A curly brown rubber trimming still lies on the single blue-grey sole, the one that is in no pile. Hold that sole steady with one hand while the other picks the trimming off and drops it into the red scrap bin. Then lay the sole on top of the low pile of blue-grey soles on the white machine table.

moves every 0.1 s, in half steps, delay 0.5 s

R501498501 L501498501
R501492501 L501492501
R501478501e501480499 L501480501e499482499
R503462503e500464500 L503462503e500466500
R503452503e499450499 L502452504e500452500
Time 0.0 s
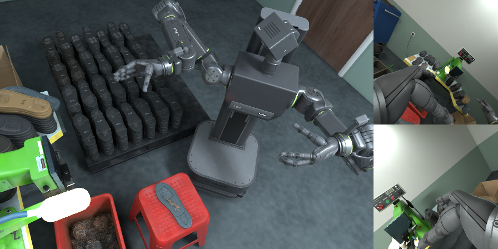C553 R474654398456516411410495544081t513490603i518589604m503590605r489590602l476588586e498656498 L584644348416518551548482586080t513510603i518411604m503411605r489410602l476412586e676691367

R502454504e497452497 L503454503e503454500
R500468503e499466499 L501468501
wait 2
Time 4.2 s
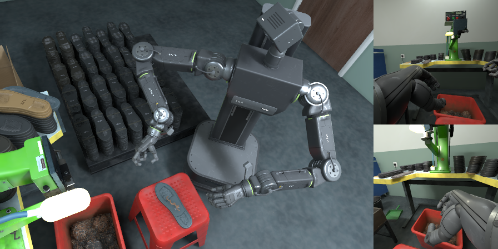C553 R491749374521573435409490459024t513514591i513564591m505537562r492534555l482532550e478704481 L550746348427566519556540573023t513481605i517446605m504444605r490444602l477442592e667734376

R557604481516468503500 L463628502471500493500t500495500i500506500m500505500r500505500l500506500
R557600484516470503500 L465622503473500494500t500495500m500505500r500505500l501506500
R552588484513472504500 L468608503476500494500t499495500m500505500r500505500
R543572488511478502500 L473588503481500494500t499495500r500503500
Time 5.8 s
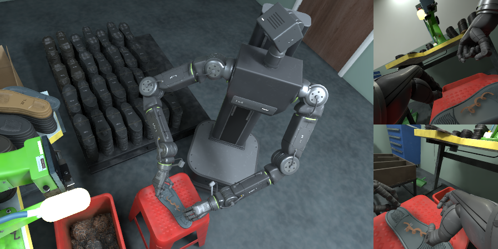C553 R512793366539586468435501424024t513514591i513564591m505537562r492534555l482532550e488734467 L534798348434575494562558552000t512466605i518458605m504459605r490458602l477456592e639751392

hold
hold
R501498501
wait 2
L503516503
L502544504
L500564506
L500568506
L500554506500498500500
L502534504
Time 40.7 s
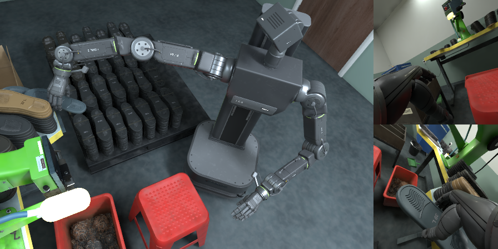C553 R398732436492600502479500402059t513505604i517576605m504576606r490577602l477574592e476682471 L589785349438575476545558568080t513510603i518412605m503410605r490410602l477412586e687758418

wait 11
Rt499532494
hold
hold
hold
hold
hold
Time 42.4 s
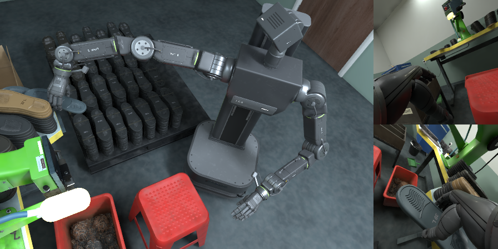C553 R398732436492600502479500402059t513505604i517576605m504576606r490577602l477574592e477682472 L589785349438575476545558568080t513510603i518412605m503410605r490410602l477412586e687758418

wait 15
Rt501532494
hold
hold
hold
hold
hold
hold
hold
hold
hold
hold
hold
hold
hold
Rt502532494
hold
hold
hold
hold
hold
hold
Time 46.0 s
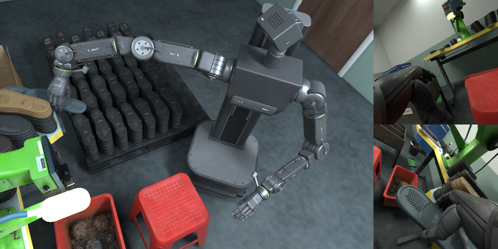C553 R398732436492600502479500402059t513505604i517576605m504576606r490577602l477574592e477682472 L589785349438575476545558568080t513510603i518412605m503410605r490410602l477412586e687758418

hold
R494498500502498510500t500529496i500484500m500492499
R483500501504498517500t500522498i500487500m500494499r500496500
R472500504506498527500t499517499i500490500m500495499r501497500
R464500508508500534500t499514499i500491500
R458498511508500539500t499513500i501493501m500496500r500498500
R455498511508500539500t499512500r500499500
R454498512509500541500t500510501i500494501m500497500r499499500
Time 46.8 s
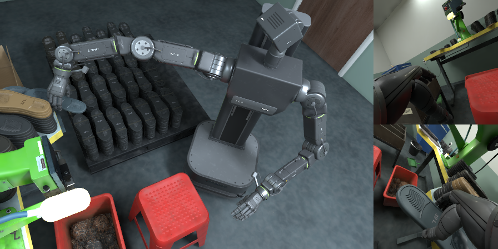C553 R398732436490599502479500402059t513505604i517576605m503576606r490577602l477574592e477682472 L589785349438575476545558568080t513510603i518412605m503410605r490410602l477412586e687758418

R454500512509500541500t500509500r500499500
R453500514508500542500i499494500
R453500514507500541500t500509500r500499500
R453500514507500541500t500508500m500498500
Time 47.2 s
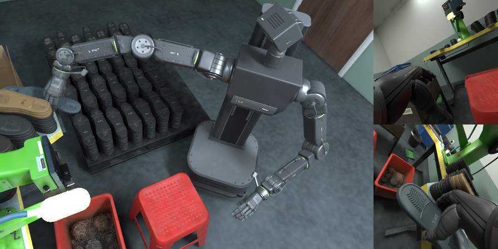C553 R390732437471595506480500402062t513503604i518577605m503577606r490575602l477574592e477681474 L589785349438575476545558568080t513510603i518412605m503410605r490410602l477412586e687758418

R454500512508500539500
R458500511506500535500r500499500
R467500510506500529500
R479500508
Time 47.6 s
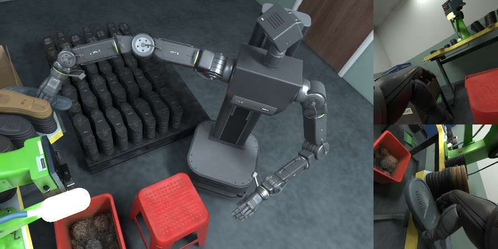C553 R381732439450586511480500402062t513502604i518578606m503576606r490575602l477574592e477683475 L589785349438575476545558568080t513510603i518412605m503410605r490410602l477412586e687758418

R492498506502500510500r500499500
hold
Rt501507501m500501500
hold
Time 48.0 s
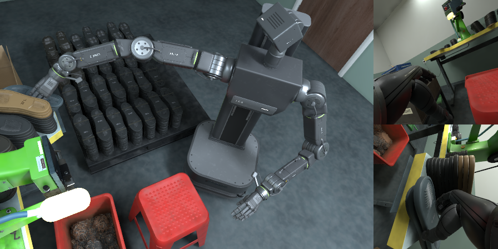C553 R372732441432572514480500402061t513503604i518578605m503575606r490574602l477574592e476687474 L589785349438575476545558568080t513510603i518412605m503410605r490410602l477412586e687758418

hold
hold
hold
hold
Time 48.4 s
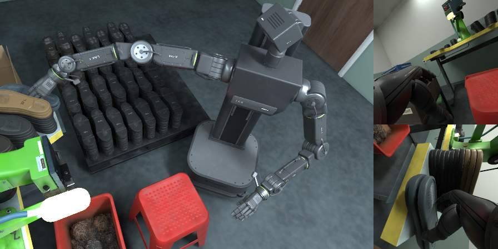C553 R370732442428568515480500402061t513503604i518579605m503575606r490573602l477574592e476688473 L589785349438575476545558568080t513510603i518412605m503410605r490410602l477412586e687758418

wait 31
R504500501t500504500i499496500
R504504501t500501500i500499500
R504506501t500499500i500501500m500501500r500501500l500501500
R501504501t500498500i500501500m500502500r500502500l501500500
Rt500498500i500502500m500503500r500503500l500501500
R504498501t500498500i500503500m500504500r500504500l500502499
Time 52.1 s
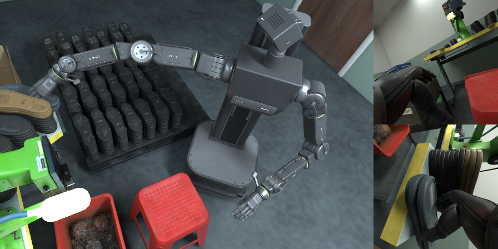C553 R370733442428568515480500402062t514502605i518578605m503575606r490573602l477574592e476688473 L589785349438575476545558568080t513510603i518412605m503410605r490410602l477412586e687758418

R510484501t499494500i500505500m500509500r500509500l500508497
R517468499t499495500m500507500r500509500l500510496e504476541
R524460497500500500500r500507500l500507497
R529460494
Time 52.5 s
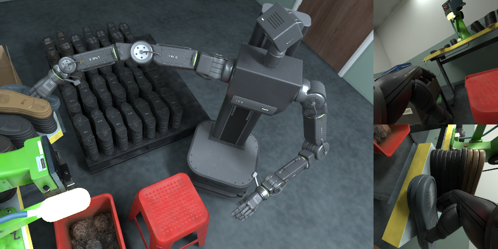C553 R370734442428568515480500402066t514500605i518580605m503577606r490574602l477574592e476690472 L589785349438575476545558568080t513510603i518412605m503410605r490410602l477412586e687758418

R531464495
R531464498
R548462497496500499500t500499500
R576460496493500496500
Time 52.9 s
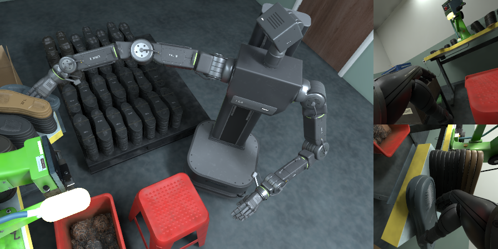C553 R371731442428568515480500402078t513494605i518586605m503585606r490584602l477583588e476686478 L589785349438575476545558568080t513510603i518412605m503410605r490410602l477412586e687758418

R602462497488500495500
R616468499487500494500
R617472498488500492500
R614474495488498492500
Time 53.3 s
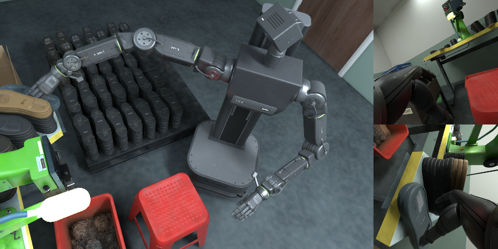C553 R377725440428568514480500402079t513494605i518586605m503585606r490585602l477584588e479677484 L589785349438575476545558568080t513510603i518412605m503410605r490410602l477412586e687758418

R604474491490498493500
R593478492490498493500
R566482492
R537490495
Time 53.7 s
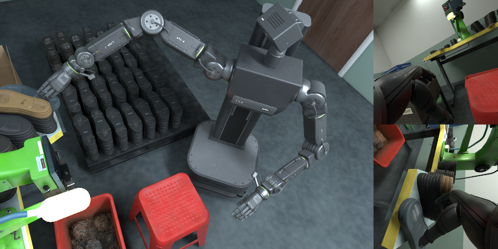C553 R393719439429570510480494402080t513493604i518586605m503585606r490585602l477584588e488659493 L589785349438575476545558568080t513510603i518412605m503410605r490410602l477412586e687758418

hold
hold
hold
hold
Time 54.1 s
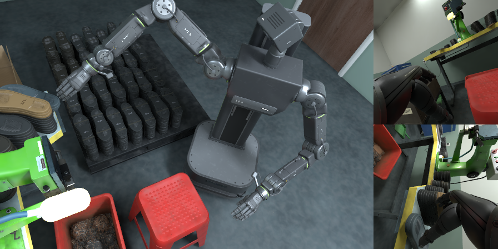C553 R410716438431572505480488403080t513493604i518586605m503585606r490585602l477584588e496649498 L589785349438575476545558568080t513510603i518412605m503410605r490410602l477412586e687758418

hold
R504496501
R504496501
hold
